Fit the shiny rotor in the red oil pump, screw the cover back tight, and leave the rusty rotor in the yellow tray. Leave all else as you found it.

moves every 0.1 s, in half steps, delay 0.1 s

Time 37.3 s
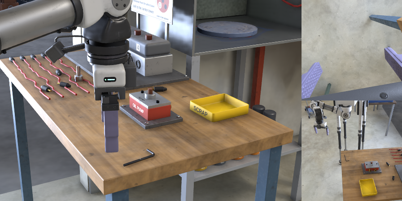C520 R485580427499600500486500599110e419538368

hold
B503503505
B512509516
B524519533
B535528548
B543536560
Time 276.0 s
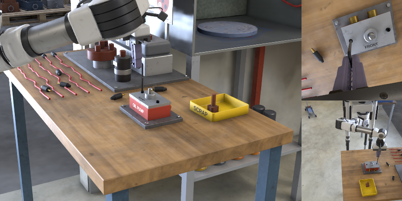C520 R493594574506600502543500409004e484537482

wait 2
R500500500500496500500
R501500498500492500500
R501498498500492500500
R500496500
R500490500
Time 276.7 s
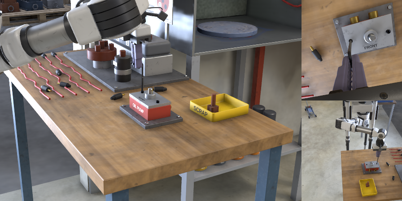C520 R493594574506600503546500411004e485537482

R500480500
R499460497
R500446489500502500500e498498495
R501454457498512499500e496514468
R499476421496522500500
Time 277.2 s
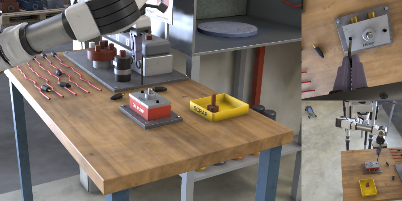C520 R493585573506600503546500411004e484536480

R498494397494534499500
R496500387492544499500
R496506383491548501500
R498506382490550502500
R498506382490550502500
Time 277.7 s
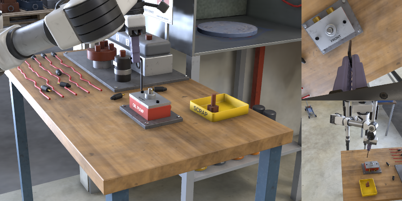C520 R493584546506600495513494401004e472534457

R496504383490550502500
R495504385492550503500
R495504385491550505500e433502432
R496506383491550505500
R495508385491550505500
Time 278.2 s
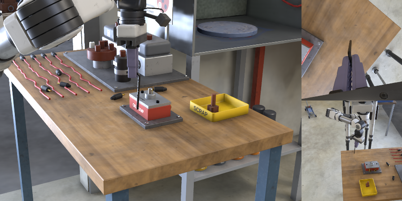C520 R492585516499599486469487406004e455533439

R496514394493550506500
R496526409492548508500
R497556440494548508500
R497582472495548507500
R496586494496540505500
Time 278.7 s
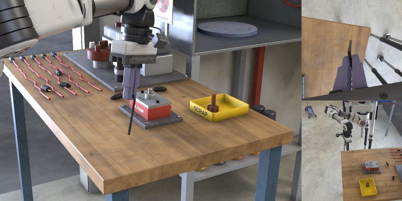C520 R490596493485598484430478432004e444536431

R498570499498528504500
R499540502499516502500
hold
hold
hold
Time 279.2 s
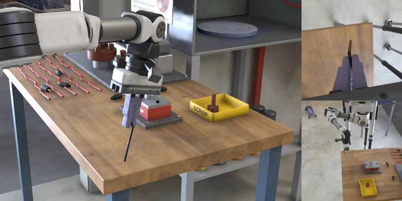C520 R490606493481597485421476443004e446538430

hold
R500510500500500500509
R502518501
R506522502
R512520507503500499500
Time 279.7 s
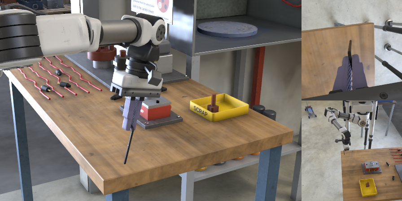C520 R490608493481597485422476443004e447540431

R522520516505500493500e513522499
R529520523508500491509
R533524525509500489500
R531524524510500487500
R527526523511500485500
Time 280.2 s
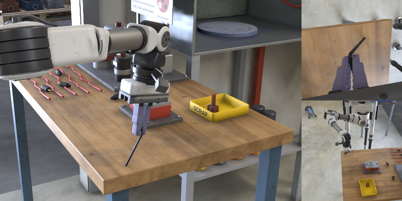C520 R498614499490599493420487442005e451545431

R524530521511500485500
R522536520510500487500
R521538518509500489500
R516534513506500492500
R509528508502500494500
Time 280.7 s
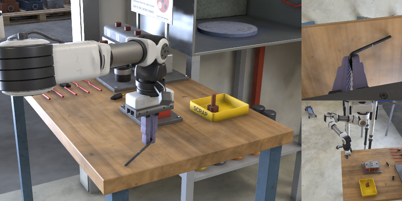C520 R503622503499600499419499441005e452551430

R506524507
R504522506
R505522504
R503518503
R501512503
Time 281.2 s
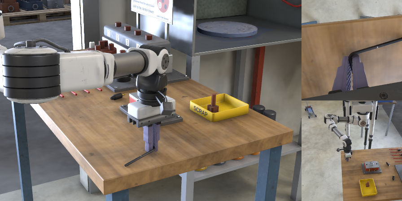C520 R504628505500600499419499441005e454554431

R500504500
hold
hold
R500500500
R500500500500500500525
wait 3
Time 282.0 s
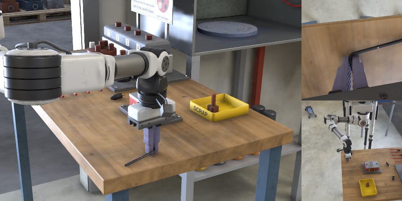C520 R504629505500600499419500441009e454554431

hold
hold
R500496500
R500474500
R500446500
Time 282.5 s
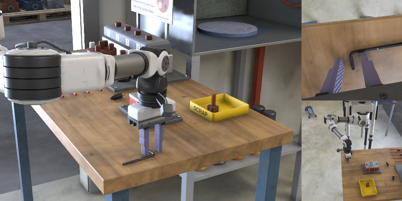C520 R504625505500600500419500441030e454553431

R500416500
R498402499e485460500
R494396499
R485400500
R465410500
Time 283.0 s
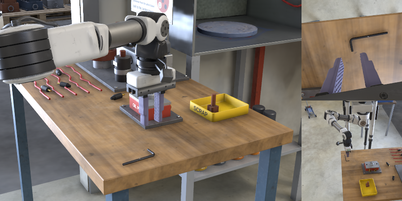C520 R503603505500600500419500441030e450542431

R448424499
R444444500
R452462499
R472480499
hold
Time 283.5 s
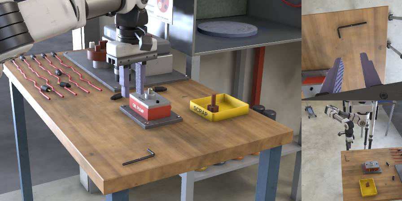C520 R491589505500600500419500441030e441535429

hold
hold
hold
hold
hold
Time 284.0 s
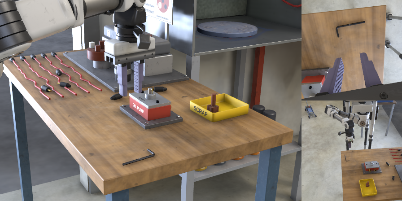C520 R491589505500600500419500441030e441535429

hold
hold
hold
hold
hold
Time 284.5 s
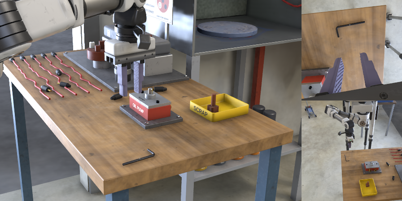C520 R491589505500600500419500441030e441535429

done
